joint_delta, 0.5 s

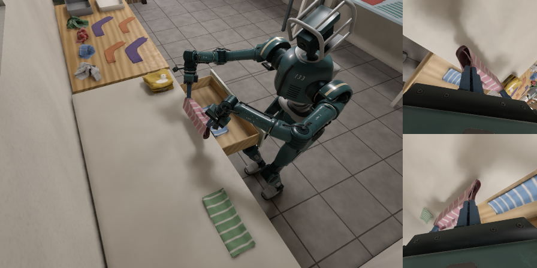R joints 62 44 -38 87 -102 95 -116, 555 -251 995, 24 37 -90, -49 -75 -44, 2. L joints 93 21 -88 82 92 -67 -87, 555 -9 997, 23 -38 -89, 47 -76 45, 3. Torso joints 367. Base. Camera 949 682 1879, -29 -57 -77, -90 44 1

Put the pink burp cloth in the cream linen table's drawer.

R432599567537558500439499 L507431491525461516604499 T501 B500500500
